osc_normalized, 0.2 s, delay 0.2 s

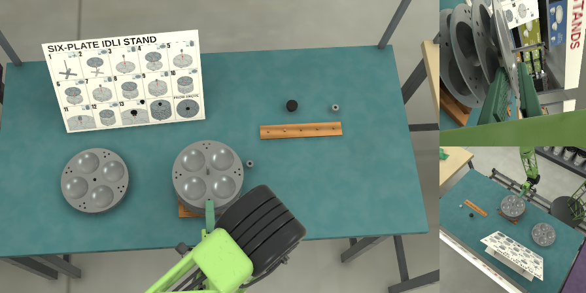R 778 148 129, 64 76 0, 0 0 100, 16. Base. Camera 538 -129 1497, 25 25 -93, 73 -69 1

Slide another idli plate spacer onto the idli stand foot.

[0.035, -0.142, -0.020, 0.071, 0.097, -0.072, 0.35, 0.000, 0.000, 0.000]
